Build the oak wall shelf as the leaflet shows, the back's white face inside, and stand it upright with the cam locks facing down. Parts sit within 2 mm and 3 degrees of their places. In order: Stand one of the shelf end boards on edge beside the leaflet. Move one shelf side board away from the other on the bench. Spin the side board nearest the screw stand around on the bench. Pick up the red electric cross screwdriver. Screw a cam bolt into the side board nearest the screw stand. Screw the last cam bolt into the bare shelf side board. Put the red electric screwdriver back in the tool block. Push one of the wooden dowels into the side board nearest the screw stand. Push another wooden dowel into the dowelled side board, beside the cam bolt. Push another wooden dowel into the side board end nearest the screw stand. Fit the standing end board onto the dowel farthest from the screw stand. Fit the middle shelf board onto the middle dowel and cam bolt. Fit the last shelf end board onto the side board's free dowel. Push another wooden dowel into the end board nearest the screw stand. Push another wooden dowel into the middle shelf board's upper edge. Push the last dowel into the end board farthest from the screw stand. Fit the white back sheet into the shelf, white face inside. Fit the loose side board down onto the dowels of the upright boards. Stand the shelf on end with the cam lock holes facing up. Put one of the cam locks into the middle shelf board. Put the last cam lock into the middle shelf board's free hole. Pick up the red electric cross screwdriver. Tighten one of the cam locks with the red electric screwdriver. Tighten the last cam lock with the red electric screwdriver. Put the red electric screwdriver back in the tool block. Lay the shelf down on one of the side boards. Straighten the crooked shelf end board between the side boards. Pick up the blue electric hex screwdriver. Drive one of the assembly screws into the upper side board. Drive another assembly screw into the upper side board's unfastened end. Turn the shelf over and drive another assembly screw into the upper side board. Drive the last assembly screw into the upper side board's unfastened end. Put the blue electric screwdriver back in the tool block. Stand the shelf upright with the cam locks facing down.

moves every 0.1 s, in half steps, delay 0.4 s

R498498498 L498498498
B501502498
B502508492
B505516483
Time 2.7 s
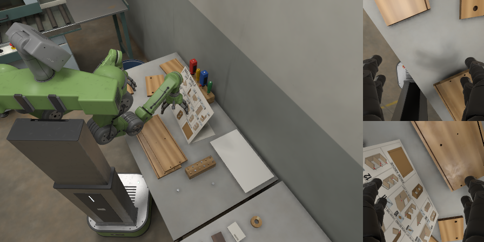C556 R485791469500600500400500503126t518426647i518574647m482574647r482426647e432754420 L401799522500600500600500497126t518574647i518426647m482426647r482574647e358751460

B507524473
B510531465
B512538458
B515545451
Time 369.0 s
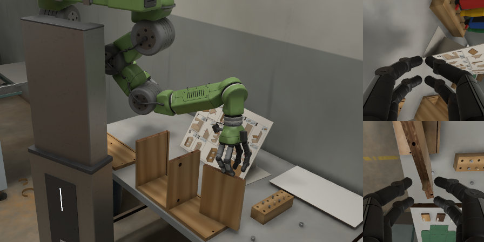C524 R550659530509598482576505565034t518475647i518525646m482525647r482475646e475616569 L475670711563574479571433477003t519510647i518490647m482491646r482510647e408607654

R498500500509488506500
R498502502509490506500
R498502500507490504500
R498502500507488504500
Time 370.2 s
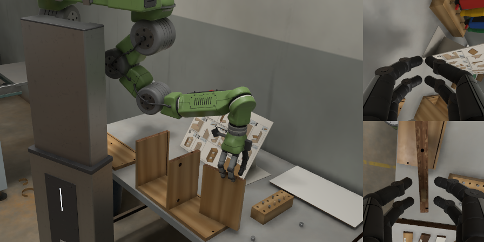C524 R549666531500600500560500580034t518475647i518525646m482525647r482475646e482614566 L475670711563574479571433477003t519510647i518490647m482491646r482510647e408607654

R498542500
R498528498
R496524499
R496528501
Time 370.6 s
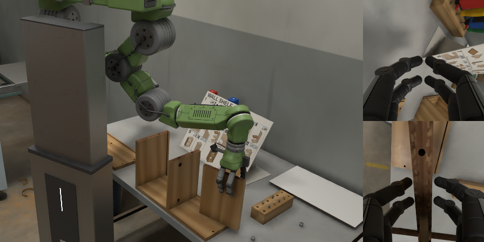C524 R549680531499600500560500580034t518475647i518525646m482525647r482475646e481620566 L476670711563574479571433477003t519510647i518490647m482491646r482510647e408607654

R496536501
R496540499
R496544501
R495548503
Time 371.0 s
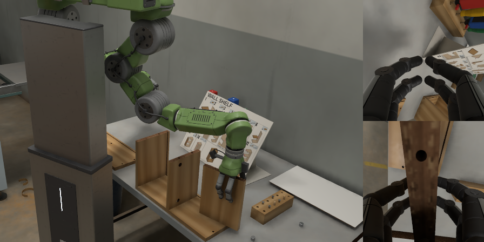C524 R549684531501600499560500580034t518475647i518525646m482525647r482475646e481623566 L475670711564574479570433477003t519510647i518490647m482491646r482510647e408607654

R493546503
hold
hold
R493518503
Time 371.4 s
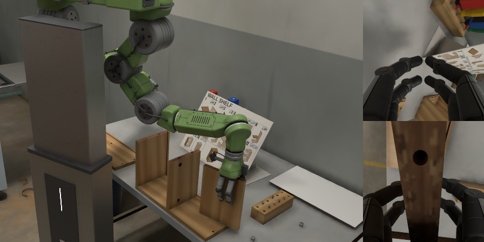C524 R549687530502600499560500580034t518475647i518525646m482525647r482475646e481624566 L475670711564574479570433477003t519510647i518490647m482491646r482510647e408607654

R493494503
R498460502
R498426500
R496400499 L496498499
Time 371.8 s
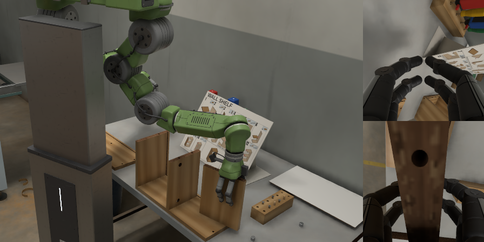C524 R549687530502600499560500580034t518475647i518525646m482525647r482475646e481624566 L475670711564574479570433477003t519510647i518490647m482491646r482510647e408607654

R494390499t500503500i500498500m500497500r500502500
R502400502500498498500t500505500i500492500m500495500r500505500
R513418505498494498500t500505500i500495500m500495500
R542444516496486491500t500505500i500495500m500495500r500505500
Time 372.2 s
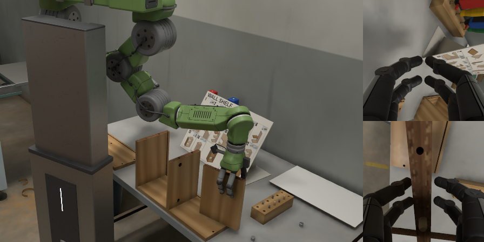C524 R549677531500600500560500580034t518475647i518525646m482525647r482475646e481621566 L476670711563575479571433477003t519510647i518490647m482491646r482510647e408608654

R569472528495478485500t500505500i500496500m500495500r500505500
R585504534492472480500t500501500i500499500m500499500r500502500
R587530534492472480500t500509496i500486495m500486495r500513495
R573546529494476480500t500501500i500498500m500498500r500502500
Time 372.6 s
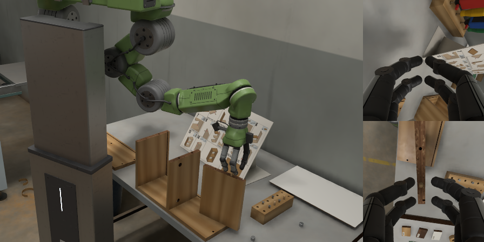C524 R551657532503600498557500582024t518480647i518520646m482520647r482479646e482612565 L475670711563574479571433477003t519510647i518490647m482491646r482510647e408607654

R558550524496480483500t500507498i500491497m500490497r500509497
R543548518495484487500t500497502i500505502m500505502r500496502
R536546514496486489500r500496502
R543558518497484487500
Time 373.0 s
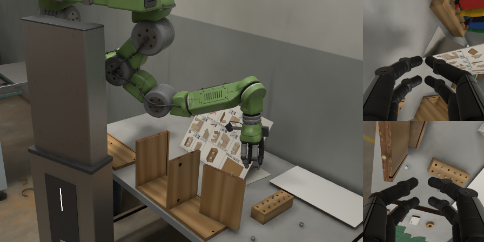C524 R569659539516599495540498592009t518487645i518512644m482512645r482488644e487616564 L476670711563574479571433477003t519510647i518490647m482491646r482510647e408607654

R552572522495482485500
R551572520495484485500
R544562516495486487500
R536554512496486489500
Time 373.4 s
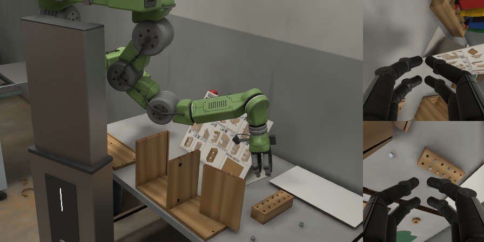C524 R580670543525597495529498596013t518485646i518514646m482514646r482486646e490622564 L476670711563574479571433477003t519510647i518490647m482491646r482510647e408607654

R532552513496488489500
R534554514497488487500
R534558514496488489500
R521538509497492493500
